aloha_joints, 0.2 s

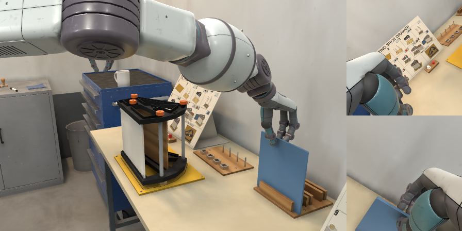R joints 117 39 -120 67 77 -34 42, 968 -336 205, 9 0 -100, 100 0 9, 13, tips 22 42 153, 33 75 154, 9 75 154. L joints 45 83 -17 114 81 -65 12, 620 476 336, 0 0 -100, -97 26 0, 20, tips 21 -38 153, 34 -78 155, 9 -78 154. Torso joints 509. Base. Camera 330 -981 547, 40 87 -30, 91 -42 -1
[0.789, 1.450, -0.292, 1.986, 1.408, -1.134, 0.215, 0.17, 0.021, -0.038, 0.153, 0.034, -0.078, 0.155, 0.009, -0.078, 0.154, 2.044, 0.689, -2.090, 1.175, 1.351, -0.592, 0.733, 0.11, 0.022, 0.042, 0.153, 0.033, 0.075, 0.154, 0.009, 0.075, 0.154, 0.509, 0.000, 0.000, 0.000]

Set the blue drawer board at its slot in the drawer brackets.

[0.787, 1.452, -0.291, 1.986, 1.409, -1.133, 0.215, 0.17, 0.021, -0.038, 0.154, 0.034, -0.078, 0.155, 0.009, -0.079, 0.154, 2.034, 0.688, -2.088, 1.172, 1.344, -0.586, 0.738, 0.14, 0.021, 0.039, 0.153, 0.033, 0.076, 0.154, 0.009, 0.076, 0.154, 0.509, 0.000, 0.000, 0.000]
